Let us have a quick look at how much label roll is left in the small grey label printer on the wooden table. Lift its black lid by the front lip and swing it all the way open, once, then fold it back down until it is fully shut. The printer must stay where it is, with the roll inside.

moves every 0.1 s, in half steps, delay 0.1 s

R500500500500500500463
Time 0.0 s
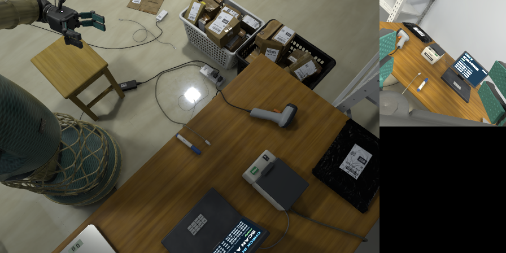C570 R411663393591507459464464414112e358589319

R511504492502502500500
R530510482504502501500
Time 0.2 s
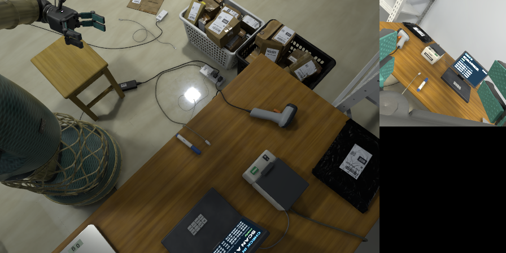C570 R412663392590507458463465414095e359590319

R552518466507504505500
R572524452509506507500
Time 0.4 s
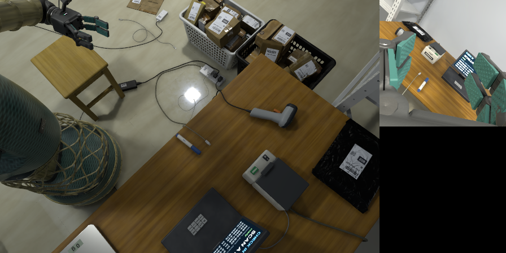C570 R417665389590510457462466414075e362590316

R585526444511508507500
R587528443511508507500
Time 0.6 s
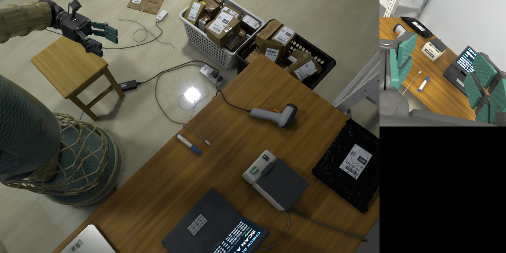C570 R427668383588514455461469414075e368592310

R585526444511508505500
R585526444511508505500
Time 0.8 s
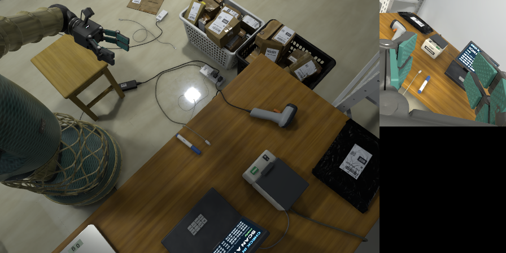C570 R436671377586517453458472414075e374594305

R585526446511506507500
R585526446511506507500
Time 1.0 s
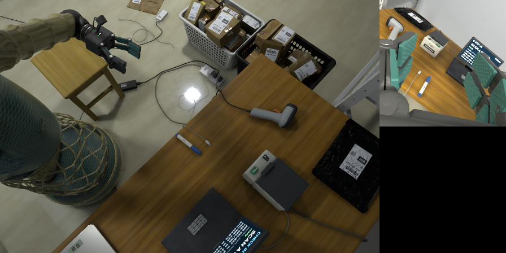C570 R446674371585521451457474414075e379596300

R587524443509508507500
R585524444509508505500
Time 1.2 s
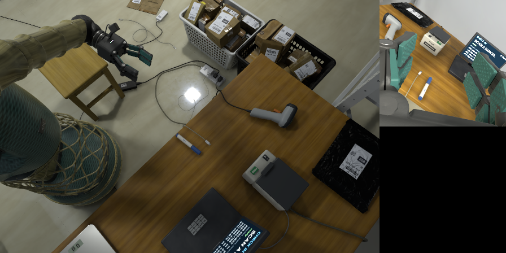C570 R455677364582525449455476414075e384599294

R585524446511506505500
R585524446511506507500
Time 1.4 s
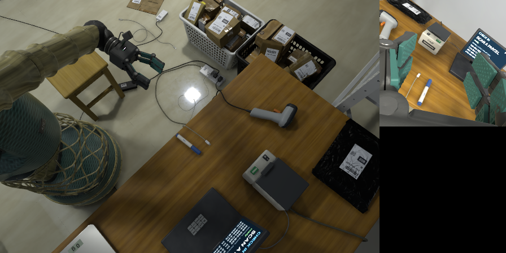C570 R465679358581529448453479415075e389601289

R585524446511506507500
R585526446511506505500
